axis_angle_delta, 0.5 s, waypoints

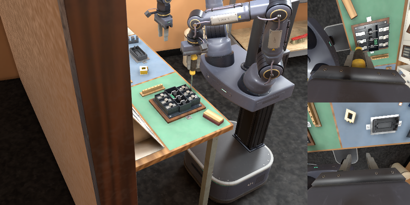R 339 -290 1028, 0 0 -100, 0 -100 0, 45. L 384 54 1059, -1 0 -100, 96 -27 -1, 29. Base. Camera 1146 1092 1915, -36 -67 -64, -88 48 0

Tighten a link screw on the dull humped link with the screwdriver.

right position: 0.0 0.0 0.0
left position: -0.1 0.1 -0.3; rotation: 0.00 0.00 -1.00 60.9; gripper: 0.0
